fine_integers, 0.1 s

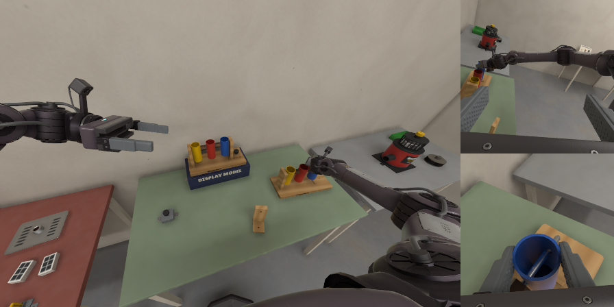R 570 -665 158, 45 -63 -64, -81 -58 -1, 48. L 470 58 579, -23 -95 -19, -94 17 30, 110. Base. Camera 136 -25 798, 71 -21 -68, -28 -96 0
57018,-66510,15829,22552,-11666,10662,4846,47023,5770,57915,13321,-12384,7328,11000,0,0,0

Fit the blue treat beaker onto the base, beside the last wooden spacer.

57014,-66134,15779,22561,-11675,10654,4059,47035,5748,57910,13315,-12385,7343,11000,-3,-15,2
